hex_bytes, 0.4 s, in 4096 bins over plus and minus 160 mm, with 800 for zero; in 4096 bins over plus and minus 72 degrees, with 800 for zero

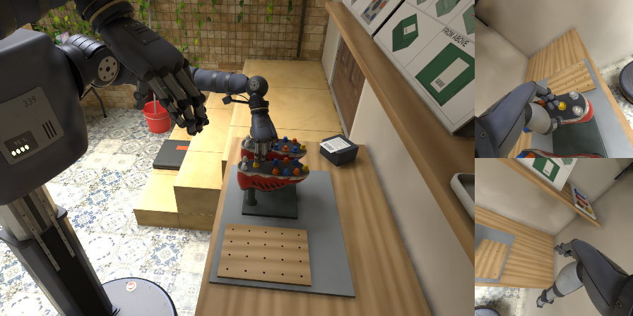R -105 230 415, 0 100 0, 89 0 -45, 96, tips 15 -12 123, 21 106 124, 4 106 125, -13 107 122, -28 104 102. L 69 612 806, 0 100 0, -18 1 98, 21, tips 15 -29 124, 24 -64 125, 7 -65 126, -10 -39 63, -22 -40 58. Base. Camera 843, 0 61 79, 100 0 0

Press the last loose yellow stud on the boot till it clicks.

7FC7FF7FF8008008000008008008008008008008008008008008008008008008008068048C8800800800C7F8008008008008008008008008008017F3815800800800800800800
